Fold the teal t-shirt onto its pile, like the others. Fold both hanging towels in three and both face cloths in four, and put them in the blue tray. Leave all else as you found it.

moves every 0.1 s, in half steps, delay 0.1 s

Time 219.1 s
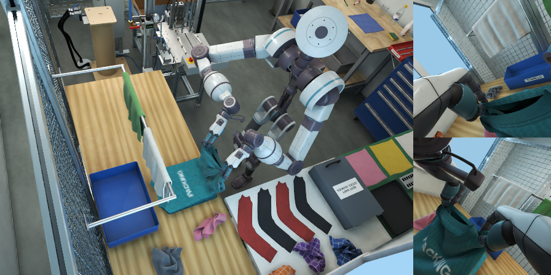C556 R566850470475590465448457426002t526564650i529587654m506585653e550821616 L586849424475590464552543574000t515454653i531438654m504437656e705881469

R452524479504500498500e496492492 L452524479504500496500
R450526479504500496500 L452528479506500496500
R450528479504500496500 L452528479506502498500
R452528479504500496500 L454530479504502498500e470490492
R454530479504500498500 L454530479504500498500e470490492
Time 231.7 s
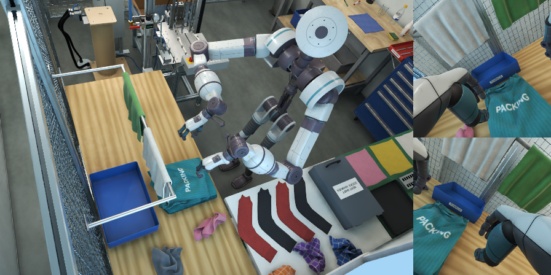C556 R538855483487599495409486461036t522530653i530586654m506587655e545809610 L561852428487599493588514546029t521467653i530418654m506417654e690862443

B501500500
B509500500
B523500499
B538500499
L488510492 B550500498
B556500498
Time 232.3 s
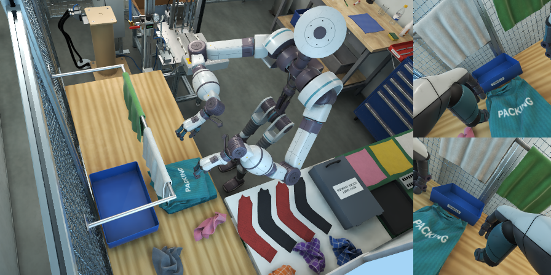C556 R533853480487599494409485461036t522530653i530586654m506587655e538809606 L555851425486599493587515546029t521467653i530418654m506417654e682861439

B555500498
B548500499
B537500499
B521500499
hold
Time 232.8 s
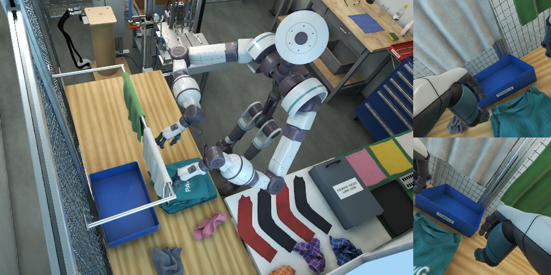C556 R507855466488599495409487462036t522530653i530586654m506587655e516809593 L530853410488599493588514546029t521467653i530418654m506417654e659861425

hold
hold
hold
hold
hold
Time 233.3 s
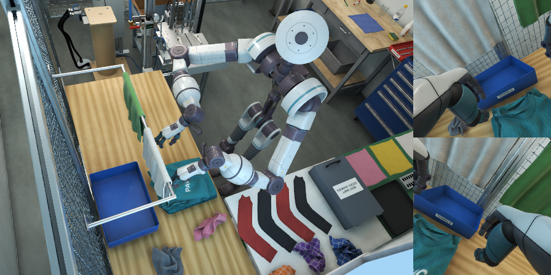C556 R507854466487599494409486462036t522530653i530586654m506587655e515809593 L530851411487599493588515545029t521467653i530418654m506417654e658861424

hold
hold
hold
hold
R498512492500496500500 L496512498500504500500t500501500i500498500m500498500
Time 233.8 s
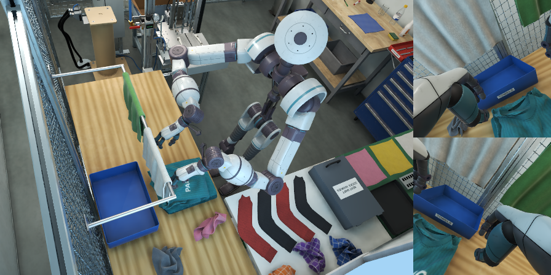C556 R507854466487599495409486462036t522530653i530586654m506587655e514809593 L529852410487599493588515545029t521467653i530418654m506417654e657861424

R496524484500494500500 L492526496500510500500t500504500i500496500m500496500
R496538474500490500500 L492540494500514500500
R496544468500486500500 L490548492500518500500
R496548464500482500500 L488554492502522500500
R494548462498480500500e504512488 L486554492502526500500
